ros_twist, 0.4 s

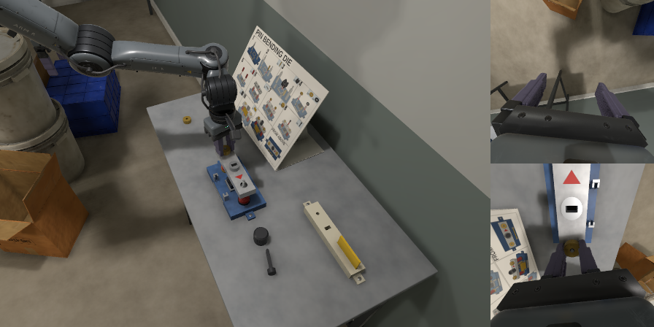R 492 -432 118, 0 0 -100, -100 -8 0, 27. L 151 221 153, 0 0 -100, 48 88 0, 94. Base. Camera 215 -1030 818, 32 56 -76, 86 -51 -1

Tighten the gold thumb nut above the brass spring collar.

right_twist: {linear: {x: 0.000, y: -0.001, z: 0.000}, angular: {x: 0.00, y: 0.00, z: -0.32}}
right_gripper: {position: 0.038}
left_twist: {linear: {x: 0.000, y: 0.000, z: 0.000}, angular: {x: 0.00, y: 0.00, z: 0.00}}
left_gripper: {position: 0.094}
cmd_vel: {linear: {x: 0.000, y: 0.000}, angular: {z: 0.000}}
